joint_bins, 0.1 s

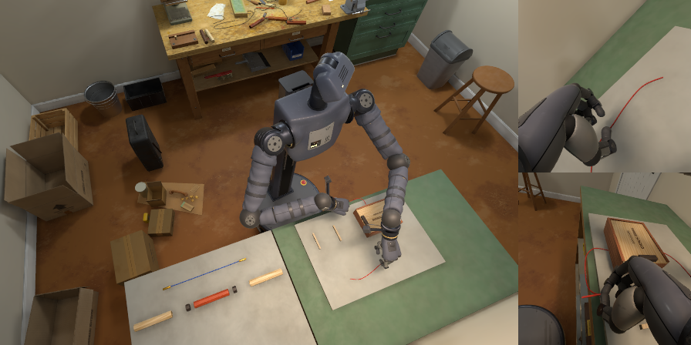R joints 39 37 -67 124 54 -60 27, 339 15 905, -28 19 -94, 58 81 -1, 0, tips 17 42 107, 19 51 108, 6 45 63, -10 43 56, -22 42 51. L joints 57 17 -62 81 34 -70 37, 636 20 923, 0 -1 -100, -95 31 0, 9, tips 18 -30 106, 18 -64 108, 6 -43 74, -10 -40 66, -21 -39 60. Torso joints 744. Base. Camera 647 -580 2170, -44 23 -87, 47 88 0

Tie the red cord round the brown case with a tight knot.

128 128 128 128 128 128 128 1 128 128 128 128 128 128 128 128 128 128 128 128 128 128 128 127 119 127 115 117 127 141 24 128 128 128 128 128 128 128 128 128 128 128 128 128 128 128 128 128 128 128
